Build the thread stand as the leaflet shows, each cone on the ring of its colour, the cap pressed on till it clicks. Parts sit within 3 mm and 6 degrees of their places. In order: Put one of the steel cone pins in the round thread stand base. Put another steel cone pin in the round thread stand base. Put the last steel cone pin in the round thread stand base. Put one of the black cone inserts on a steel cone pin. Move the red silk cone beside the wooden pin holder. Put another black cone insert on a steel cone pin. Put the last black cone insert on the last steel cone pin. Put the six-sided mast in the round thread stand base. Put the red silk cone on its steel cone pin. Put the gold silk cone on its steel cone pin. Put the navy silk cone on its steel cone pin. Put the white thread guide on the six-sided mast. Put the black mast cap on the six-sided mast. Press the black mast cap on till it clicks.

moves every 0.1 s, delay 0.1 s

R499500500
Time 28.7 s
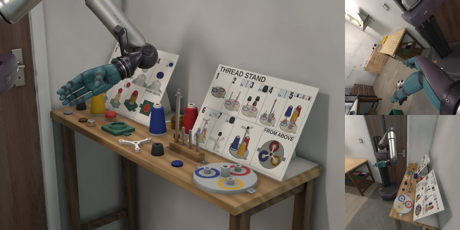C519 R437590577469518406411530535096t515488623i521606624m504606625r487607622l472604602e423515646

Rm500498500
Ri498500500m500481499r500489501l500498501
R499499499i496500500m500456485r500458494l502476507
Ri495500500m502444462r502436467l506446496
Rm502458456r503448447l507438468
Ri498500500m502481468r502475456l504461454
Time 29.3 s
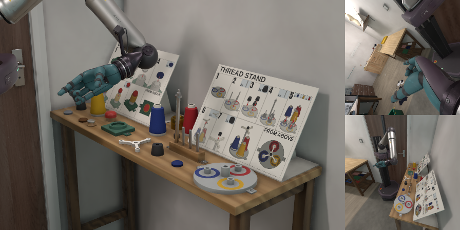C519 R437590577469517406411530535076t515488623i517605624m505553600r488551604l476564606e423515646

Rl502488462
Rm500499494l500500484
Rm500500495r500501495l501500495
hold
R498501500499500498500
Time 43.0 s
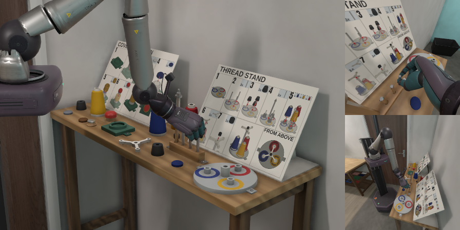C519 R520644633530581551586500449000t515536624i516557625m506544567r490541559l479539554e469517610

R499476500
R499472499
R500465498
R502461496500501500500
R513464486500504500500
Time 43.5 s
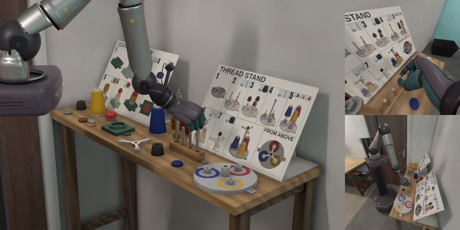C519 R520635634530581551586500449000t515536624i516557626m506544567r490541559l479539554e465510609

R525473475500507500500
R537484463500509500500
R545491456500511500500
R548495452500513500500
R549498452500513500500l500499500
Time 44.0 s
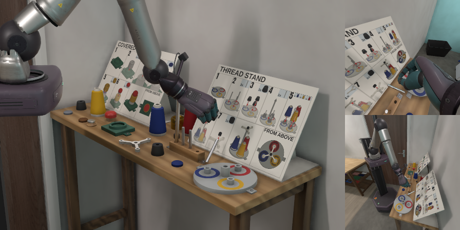C519 R531626623534581547581500441000t516540623i517553624m506544567r490541559l479539554e460503605

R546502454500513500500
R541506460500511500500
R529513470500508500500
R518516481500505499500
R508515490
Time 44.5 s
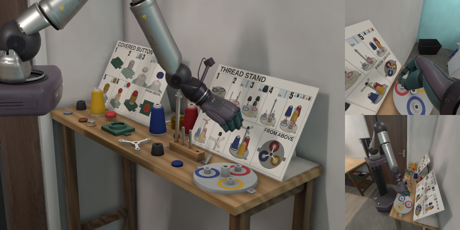C519 R548628607541581542571501430000t516540623i517553624m506544567r490541559l479538554e465509601

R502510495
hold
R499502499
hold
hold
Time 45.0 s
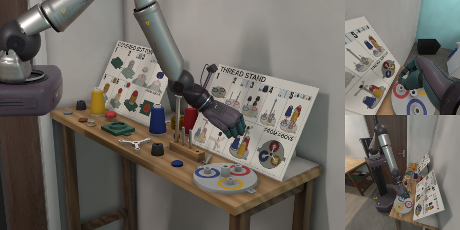C519 R549632606542581541570500429000t516540623i517553624m506544567r490541559l479538554e468513601

hold
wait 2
Rt499487501i498514501m500500505r500499505l500501504
hold
hold
Rm500500502r500500502
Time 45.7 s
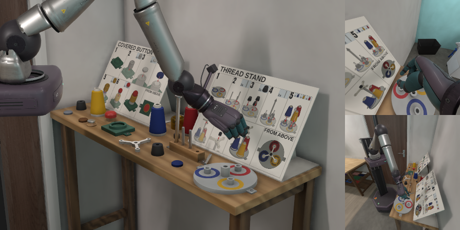C519 R549632606542581541570500429009t515530624i515564625m506544571r490540563l479538558e468513601

Rm500500502r500500502l500500501
Rm500500502l500500501
Rm500500502r500500502
Rl501501501
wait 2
R490500507500498500500
R480501515500495500500e497496504
R466503526500491500500
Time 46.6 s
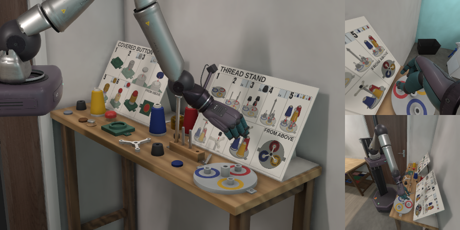C519 R549632606542581541570500429013t515527624i515567625m507543574r490540566l479539560e468513601

R455504534500488500500
R448506540500486500500
R444506543500485500500
R443506545500485500500
R444506544500485500500
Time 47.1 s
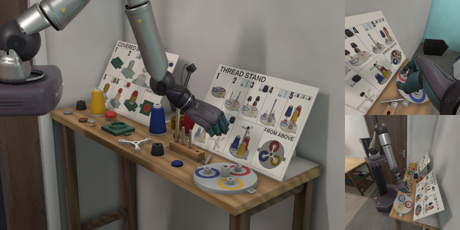C519 R533634619535581546580500440013t515527624i515567625m507543574r490540566l479539560e466510603

R449507542500486501500
R457509537500488500500
R471513531501491500500
R484517524501494500500
R495519518
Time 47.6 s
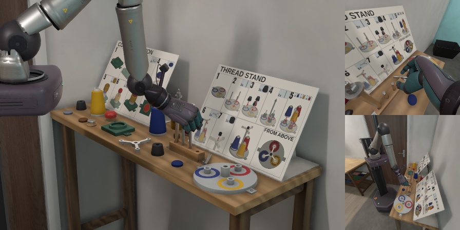C519 R514637635527581551589499454013t515527624i515567625m507543574r490540566l479539560e465511608

R500518514
R502513510
R501508506
hold
R500501500
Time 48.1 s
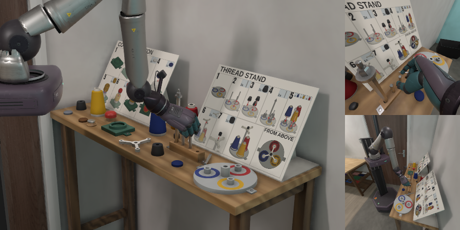C519 R514643641525581553590500457013t515527624i515567625m507543574r490540566l479539560e468517612

hold
hold
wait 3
Rt500504500i500495500
hold
Ri500495500
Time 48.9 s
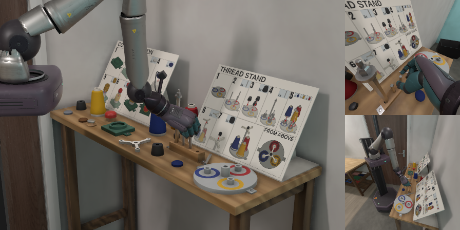C519 R514644641525581553590500457010t515529624i515565626m507543574r490540566l479539560e469517612

Rt500503500i501495500
Rt500503500i501495500
Rt500503500i501495500
Rt500503500i500495500
Rt500503500i500495500
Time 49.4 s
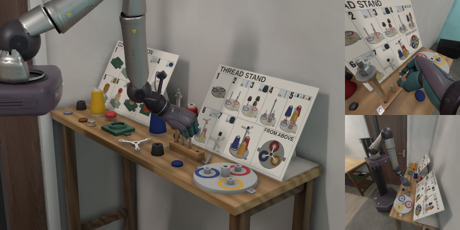C519 R514644641525581553590500457002t515534624i516557626m506543574r490540566l479539560e469517612

Rt500499500i500498499
Rt500504499i501495498m500500499r500501499l500500499
Rt500507498i501493497m500500497r500500497l500500497
Rt501508498i501494498
Ri501494498m500500497r500500497
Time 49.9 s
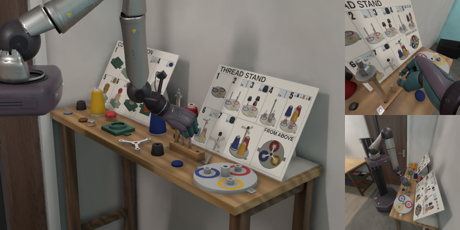C519 R514644641525581553590500457000t515534624i516555625m506544572r490540564l479539558e469517612

Rm500500497r500500497l500500498
Ri501493498m500500497l500500498
Rm500500497r500500497l500501498
Rm500500497l500501498
hold
Rm500500497r499501498l500501498
Rl501499500
Rl501499500
Ri501494498l501499500
Rl501499500
hold
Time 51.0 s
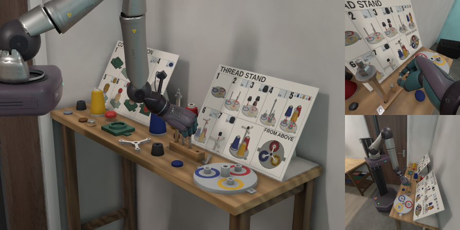C519 R514644641525581553590500457000t515534624i516555626m507544565r490541558l479539553e469517612

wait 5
R499491499
R499482499
R499473499
R500468499
R503462496500501500500
R509459490500503500500
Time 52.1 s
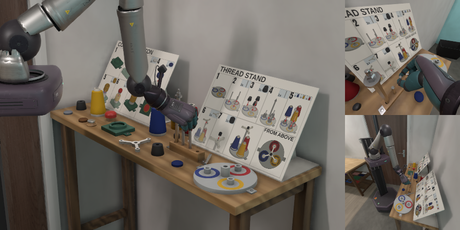C519 R514638641525581553590500457000t515534624i516555626m507544565r490541558l479539553e465511611

R522465477500507500500
R535477463500510500500
R546488453500513500500
R551494447500515500500
R553496445500516500500
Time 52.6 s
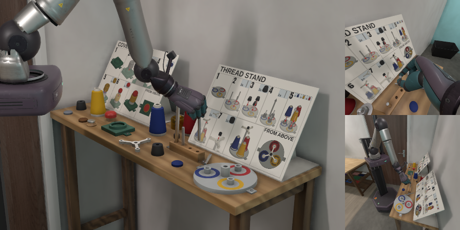C519 R523626632530581550586500449000t515534624i516555626m507544565r490541558l479539553e459503606

R553498446500516500500
R551501448500515500500e512515497
R546504453500514500500e514518500
R534511464500510500500
R521516477500507499500
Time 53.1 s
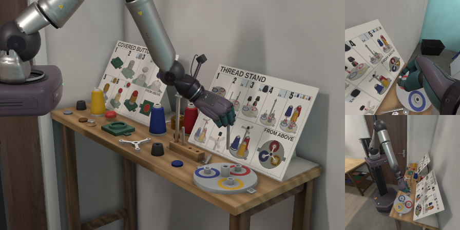C519 R544627612539581544574501433000t515534624i516555626m507544565r490541558l479539553e464507602

R510516488
R503511495
R501505498
hold
hold
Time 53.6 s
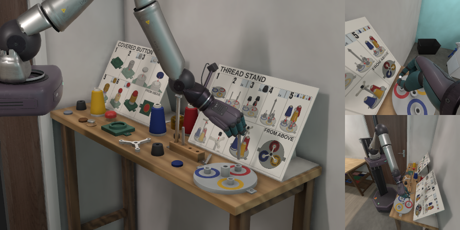C519 R549631606542581541570500429000t515534624i516555626m507544565r490541558l479539553e468512602

hold
hold
hold
hold
R498503498
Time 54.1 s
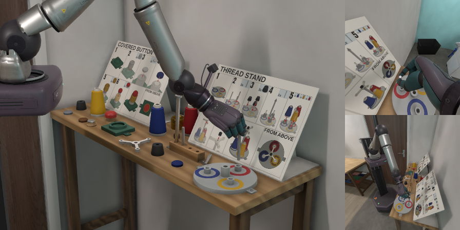C519 R549632606542581541570500429000t515534624i516555626m507544565r490541558l479539553e468513602

R498507497
R498510497
R499510497
R499510498
R499510499
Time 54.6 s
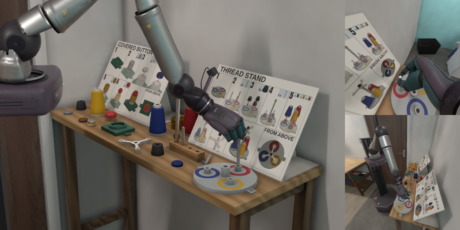C519 R549635606542581541570500429000t515534624i516555626m507544565r490541558l479539553e469515601

R499510499
R499510499
R499510499
R499509499
hold
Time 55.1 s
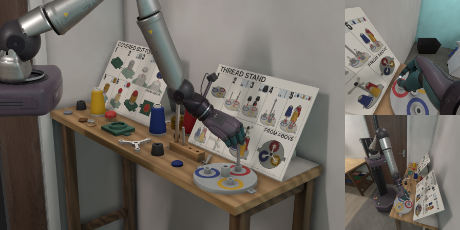C519 R549639605542581541570500429000t515534624i516555626m507544565r490541558l479539553e471518601

hold
R499501500
hold
hold
hold
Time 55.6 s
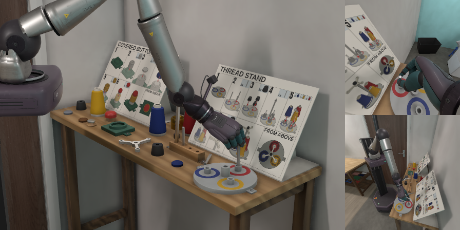C519 R549640606542581541570500429000t515534624i516555626m507544565r490541558l479539553e472519601

Rt501505499i501495499l500499501
R499499499t500502500i500498500l500500501
Rt500499500i500501500l500501500
Rt500497500i500503500l500501500
R499499499t500495499i499505499
Rt500491500i499512499m500501503r500500502l500500502
Rt500495500i499509500m500500504l500500503
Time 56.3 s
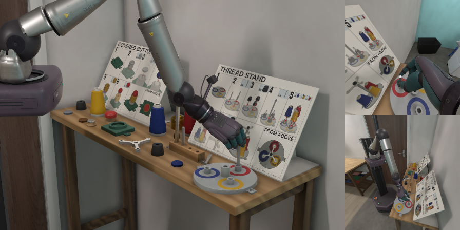C519 R549640605542581541570500429006t515530624i516559625m507544565r490541558l478539554e472519601

Rt500498500r500499506l500500503
Rt500501500m500498505l500500503
R499498500r500500504l501500502
R498496499m500499504r500500502l501500502
R493490496500499500500r500500502
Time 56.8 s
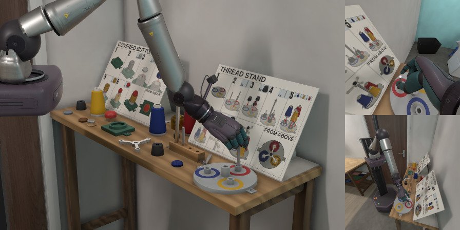C519 R549640605542581541570500429013t515527624i515567626m507542571r490540565l478539558e472519601

R486484494500498500500l500500501
R476481501500494500500m499501501l500500501
R468483511500488500500
R461489525500483500500m500501501
R458496536500479500500m500501501
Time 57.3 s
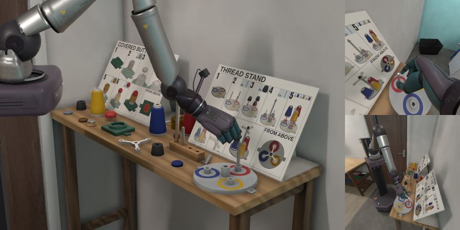C519 R542635606539581544575500434013t515527624i515567626m506543573r490540566l478539560e469513597

R456500543500477500500
R456502547500476500500
R456502547501475500500
R456502547501475500500
R456502546501476500500
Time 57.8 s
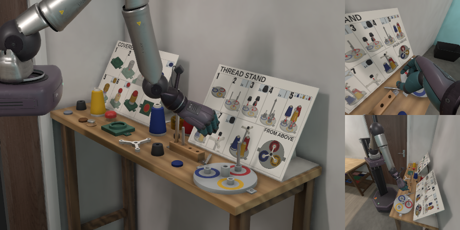C519 R525635624524582553591499459013t515527624i515567626m506543574r490540566l478539560e467510594

R457503546500477501500
R462505543500479501500
R470508537500483500500
R479512530501488500500e507512512
R488515524501493500500e509516514
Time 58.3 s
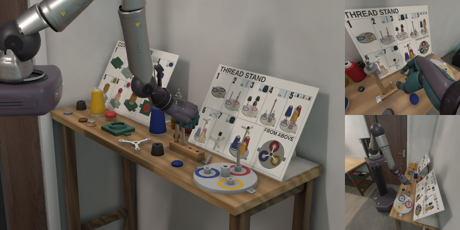C519 R510637640508582557599500486013t515527624i515567626m506544574r490540566l478539560e467511594

R494517519
R498516514
R499513509
R500508505
hold
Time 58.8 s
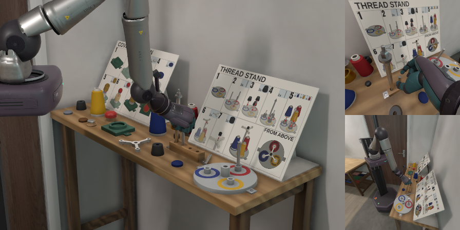C519 R509643647505581558600500490013t515527624i515567626m506544574r490540566l478539560e471517599

hold
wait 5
Rt500505500i500494500
hold
Ri500493500
Rt500504500i501493500
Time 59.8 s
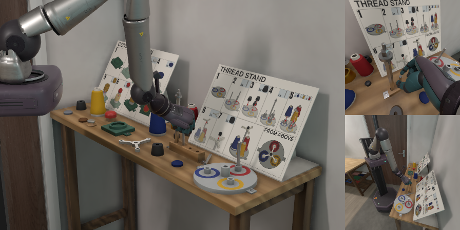C519 R509644648505581558600500490008t515530624i515563626m506544574r490540566l478539560e471518600

Rt500504500i501493500
Rt500504500i501493499
Rt500504500i501493499
Rt500503499i501495498r500500499
Rt500507497i501492497m500500497r500500497l501500497
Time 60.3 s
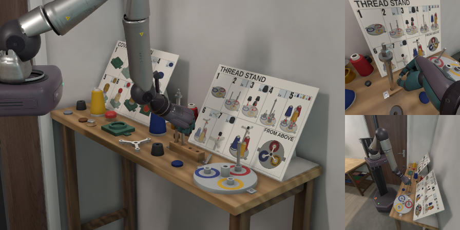C519 R509644648506581558600500490001t515534625i516556626m506544574r490540566l478539560e471518600

Rt501508497
Rt501510498i501492498m500500497r500500497
Rt501509498m500500497r500500497l501500498
Ri501491497m500500497l500500498
Rm500500497r500500497l500500498
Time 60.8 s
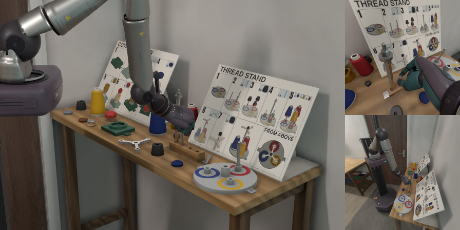C519 R509644648506581558600500490000t515535624i516555626m506544570r490540562l479539556e471518600

Rm500500497r500501497l500500498
hold
Rm500500497l500501498
Rt501507498i501493498l501499500
Rl501499500
hold
hold
hold
Rt501506498
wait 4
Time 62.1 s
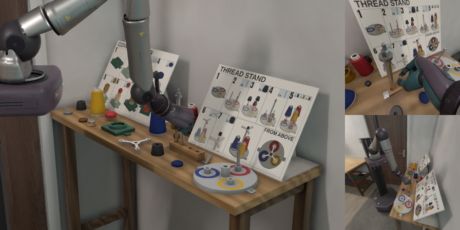C519 R509644648506581558600500490000t515534624i516555626m506544565r490541559l479539553e471518600

R499491500
R499483500
R499474500
R499469498
R501462494500501500500
R504458488500504500500
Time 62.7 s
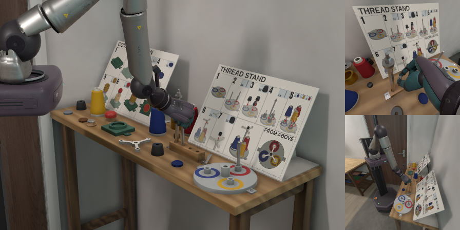C519 R509638648506581558600500490000t515534624i516555626m506544565r490541559l479539553e468513599

R512465472500509500500
R520476456500515500500
R527488442500520500500
R531494435500523500500
R532497432500524500500
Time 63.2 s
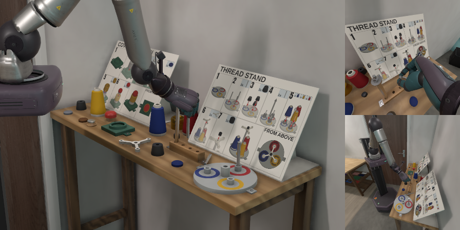C519 R514626637513581557597500478000t515534624i516555626m506544565r490541559l479539553e461502594

R532498431500524500500
R532498430500524500500
R531499431500524500500
R532498431500525499500
R531499433499524499500e505506501
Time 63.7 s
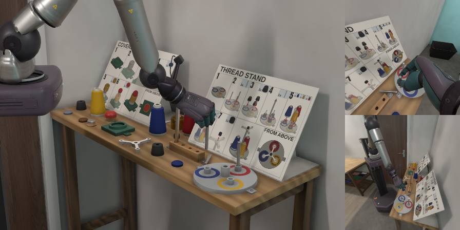C519 R527626611530581550586501448000t515534624i516555626m506544565r490541559l479539553e460502588

R530502436499523500500e508509504
R527506442499521500500
R520512457500516500500
R512517472
R505516486500505500500
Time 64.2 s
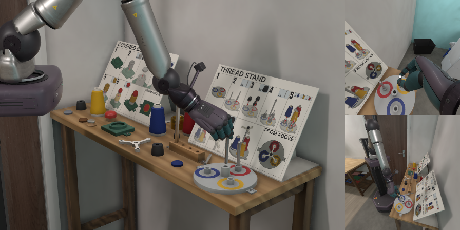C519 R539627587543581539567500426000t515534624i516555626m506544565r490541559l479539553e463506588

R502511493
hold
hold
hold
hold
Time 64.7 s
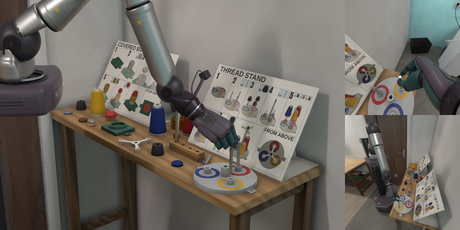C519 R541632583544581537564500423000t515534624i516555626m506544565r490541559l479539553e466510587

hold
hold
hold
R499504499
R500508498
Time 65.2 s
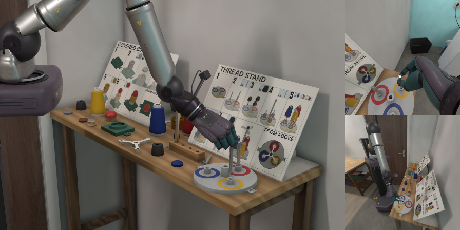C519 R541632583544582537564500423000t515534624i516555626m506544565r490541559l479539553e466510588

R500511498
R501510498
R500509499
R499509499
R499510499
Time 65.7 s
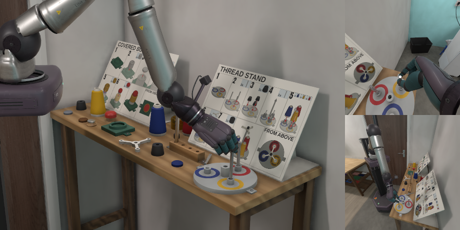C519 R541636583544582537564501423000t515534624i516555626m506544565r490541559l479539553e468513587

R499511499
R499510499
R499509500
R499505500
R499503500
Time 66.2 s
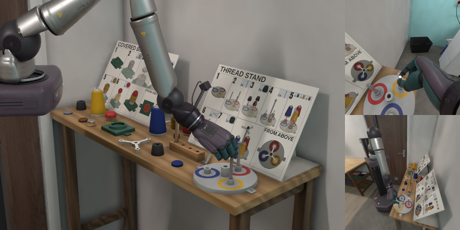C519 R541640583544582537564500423000t515534624i516555626m506544565r490541559l479539553e470516586

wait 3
Rt501503499i501496499
R499499500t499500500i500499500
R499498500t500498500i500502500
R498496499t500496500i499504500
R493489495t500490500i498515500m500500502r500500502l500500501
R488482493499499500500i499512499m500498504r500500503l500500502
